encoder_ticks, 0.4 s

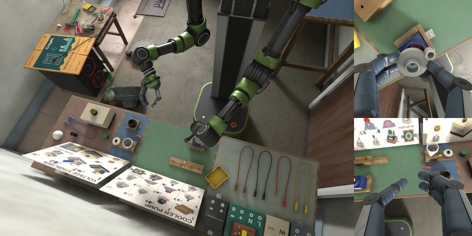R joints 37 -12 121 58 -98 50, 476 -330 1027, 70 0 -71, 0 -100 0, 20, tips 0 -19 146, 12 18 146, -12 18 147. L joints -23 28 62 39 -101 78, 541 -46 908, -2 1 -100, -64 -77 0, 48, tips 0 33 145, 12 -32 147, -12 -33 147. Torso joints 744. Base. Camera 840 57 1912, -34 -23 -91, -32 94 -12
2472,1914,3420,2707,933,2619,20,0,-19,146,12,18,146,-12,18,147,1787,2367,2748,2487,896,2932,48,0,33,145,12,-32,147,-12,-33,147,744,0,0,2048

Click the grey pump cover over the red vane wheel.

2473,1914,3421,2708,933,2619,20,0,-19,146,12,18,146,-12,18,147,1780,2393,2671,2487,937,2906,33,0,20,142,12,-22,145,-12,-21,145,744,0,0,2048
